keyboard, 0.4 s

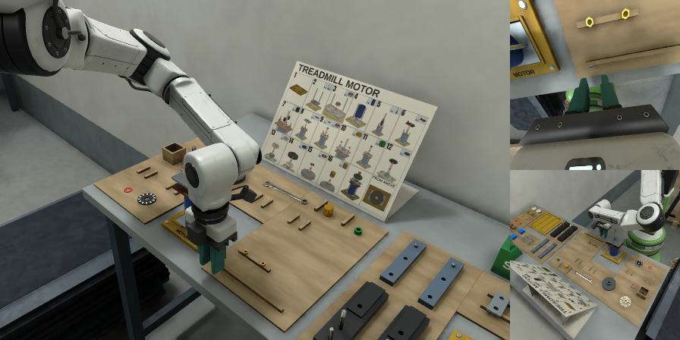R -65 645 645, 0 100 0, 74 0 -68, 24. Base. Camera 686, 2 55 84, 100 -3 0

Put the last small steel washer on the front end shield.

> d4 f18 w8
